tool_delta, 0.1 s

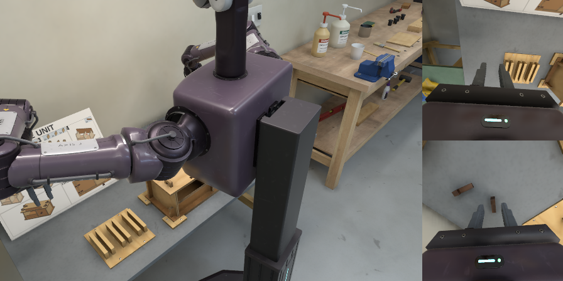R -83 831 1358, 1 100 0, 10 0 -99, 36. L -490 691 660, 0 100 0, 71 0 70, 26. Base. Camera 901, -1 60 80, 100 1 0

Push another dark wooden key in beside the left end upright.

R500500522 L500500500 B500500500
